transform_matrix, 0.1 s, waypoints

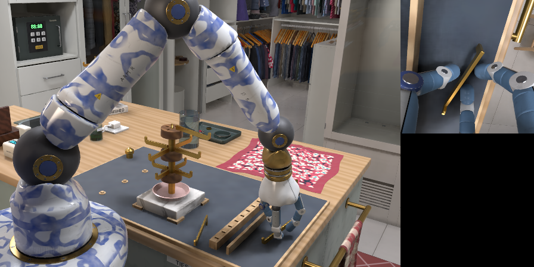R 456 -299 37, 20 -6 -98, -29 -96 0, 21, tips 0 -19 146, 16 9 146, -16 9 147. Base. Camera -376 -604 572, 79 51 -34, 55 -83 3
matrix: 0.937 -0.286 0.201 0.456 -0.281 -0.958 -0.056 -0.299 0.209 -0.004 -0.978 0.037; gripper: 0.021; thumb: 0.000 -0.019 0.146; index: 0.016 0.009 0.146; middle: -0.016 0.009 0.147
base: 0.000 0.000 0.000

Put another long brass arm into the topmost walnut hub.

matrix: 0.937 -0.287 0.198 0.455 -0.281 -0.958 -0.057 -0.299 0.206 -0.002 -0.979 0.037; gripper: 0.011; thumb: 0.000 -0.014 0.146; index: 0.012 0.007 0.146; middle: -0.011 0.006 0.147
